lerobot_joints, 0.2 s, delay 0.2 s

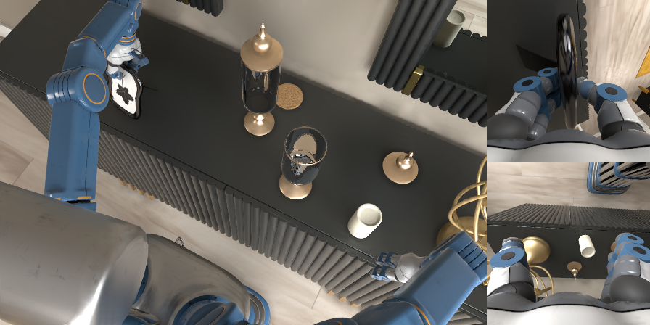R joints 23 1 -12 111 -19 58 -117, 308 -445 1165, 0 0 -100, 0 100 0, 115, tips 0 -72 116, 15 70 117, -15 70 117. L joints 25 62 6 40 -36 88 -22, 530 461 1019, -32 11 -94, -94 12 33, 7, tips 0 17 114, 15 -13 118, -15 -13 118. Torso joints 279. Camera 40 -218 2052, 35 20 -91, 47 -88 -1
{"right_j1.pos": 23.1, "right_j2.pos": 0.9, "right_j3.pos": -12.2, "right_j4.pos": 110.9, "right_j5.pos": -19.1, "right_j6.pos": 57.8, "right_j7.pos": -116.5, "right_grip.pos": 100, "right_thumb_x.pos": 0.0, "right_thumb_y.pos": -71.6, "right_thumb_z.pos": 115.8, "right_index_x.pos": 15.3, "right_index_y.pos": 70.4, "right_index_z.pos": 117.4, "right_middle_x.pos": -15.3, "right_middle_y.pos": 70.4, "right_middle_z.pos": 117.4, "left_j1.pos": 24.9, "left_j2.pos": 61.6, "left_j3.pos": 5.8, "left_j4.pos": 40.0, "left_j5.pos": -36.1, "left_j6.pos": 88.3, "left_j7.pos": -22.3, "left_grip.pos": 7, "left_thumb_x.pos": 0.0, "left_thumb_y.pos": 16.7, "left_thumb_z.pos": 114.3, "left_index_x.pos": 15.2, "left_index_y.pos": -13.4, "left_index_z.pos": 118.0, "left_middle_x.pos": -15.2, "left_middle_y.pos": -13.4, "left_middle_z.pos": 118.0, "t1.pos": 279.5}

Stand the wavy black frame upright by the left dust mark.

{"right_j1.pos": 23.2, "right_j2.pos": 0.8, "right_j3.pos": -12.2, "right_j4.pos": 110.9, "right_j5.pos": -19.1, "right_j6.pos": 57.8, "right_j7.pos": -116.6, "right_grip.pos": 100, "right_thumb_x.pos": 0.0, "right_thumb_y.pos": -71.6, "right_thumb_z.pos": 115.8, "right_index_x.pos": 15.3, "right_index_y.pos": 70.4, "right_index_z.pos": 117.4, "right_middle_x.pos": -15.3, "right_middle_y.pos": 70.4, "right_middle_z.pos": 117.4, "left_j1.pos": 25.3, "left_j2.pos": 64.2, "left_j3.pos": 5.5, "left_j4.pos": 37.6, "left_j5.pos": -36.0, "left_j6.pos": 89.3, "left_j7.pos": -23.1, "left_grip.pos": 0, "left_thumb_x.pos": 0.0, "left_thumb_y.pos": -0.4, "left_thumb_z.pos": 103.2, "left_index_x.pos": 15.2, "left_index_y.pos": 6.8, "left_index_z.pos": 102.3, "left_middle_x.pos": -15.2, "left_middle_y.pos": 7.6, "left_middle_z.pos": 101.3, "t1.pos": 279.5}
